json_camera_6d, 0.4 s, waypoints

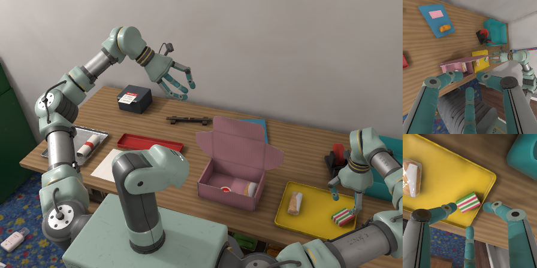R 455 208 1169, 5 77 64, 87 28 -41, 57, tips 0 -36 146, 32 18 146, -32 18 147. L -48 -138 1192, 73 57 38, 68 -60 -42, 30, tips 0 23 147, 20 -12 147, -20 -11 146. Base. Camera 1017, -5 -77 -64
{"right": {"position": [0.455, 0.208, 1.169], "rotation": [0.491, -0.575, 0.655, 0.870, 0.276, -0.409], "gripper": 0.057, "thumb": [0.000, -0.036, 0.146], "index": [0.032, 0.018, 0.146], "middle": [-0.032, 0.018, 0.147]}, "left": {"position": [-0.048, -0.138, 1.192], "rotation": [0.016, -0.566, 0.824, 0.682, -0.597, -0.423], "gripper": 0.030, "thumb": [0.000, 0.023, 0.147], "index": [0.020, -0.012, 0.147], "middle": [-0.020, -0.011, 0.146]}, "base": [0.000, 0.000, 0.000]}

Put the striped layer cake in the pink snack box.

{"right": {"position": [0.457, 0.229, 1.186], "rotation": [0.491, -0.575, 0.655, 0.870, 0.277, -0.409], "gripper": 0.050, "thumb": [0.000, -0.035, 0.146], "index": [0.031, 0.018, 0.146], "middle": [-0.030, 0.017, 0.147]}, "left": {"position": [-0.048, -0.138, 1.192], "rotation": [0.016, -0.566, 0.824, 0.682, -0.597, -0.423], "gripper": 0.030, "thumb": [0.000, 0.024, 0.146], "index": [0.020, -0.011, 0.146], "middle": [-0.020, -0.011, 0.146]}, "base": [0.000, 0.000, 0.000]}
